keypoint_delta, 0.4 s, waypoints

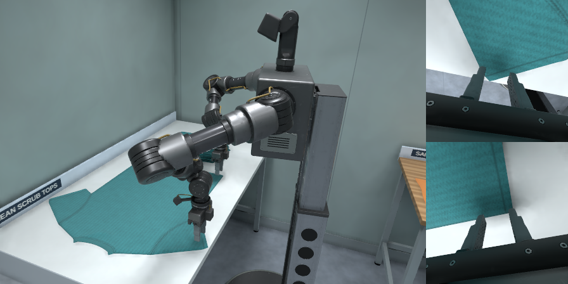R 55 752 1424, 0 100 0, 37 0 93, 40. L -23 752 928, 0 100 0, 36 0 93, 39. Base. Camera 1598, 1 39 92, 100 -3 0

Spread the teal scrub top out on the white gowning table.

R501530499499501500499501500 L502531499
